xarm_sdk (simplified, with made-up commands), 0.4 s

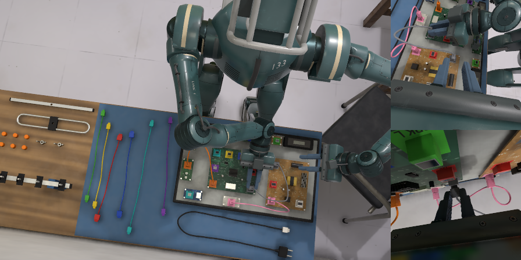R 441 70 61, 87 1 -50, 0 100 0, 17. L 355 214 158, 1 -73 -69, -100 -1 -1, 26. Base. Camera 566 -121 1420, -21 -2 -98, -15 99 1
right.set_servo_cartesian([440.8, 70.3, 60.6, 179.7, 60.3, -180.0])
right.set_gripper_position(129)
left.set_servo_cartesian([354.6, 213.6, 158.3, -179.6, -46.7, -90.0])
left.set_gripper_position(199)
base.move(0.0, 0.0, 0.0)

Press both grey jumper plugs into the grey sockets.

right.set_servo_cartesian([440.9, 69.3, 45.3, 179.8, 59.7, -179.8])
right.set_gripper_position(0)
left.set_servo_cartesian([355.4, 213.6, 158.4, -179.5, -46.7, -90.0])
